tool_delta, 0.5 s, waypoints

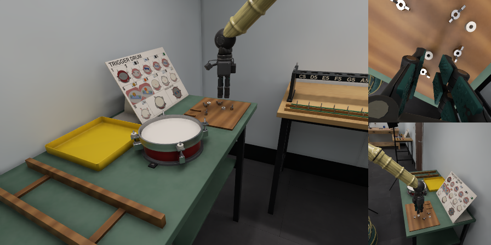R 161 336 974, -1 100 0, 22 0 98, 24. Base. Camera 417, -3 44 90, 100 6 0

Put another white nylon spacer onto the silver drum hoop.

R500498560500500500500 B500500500
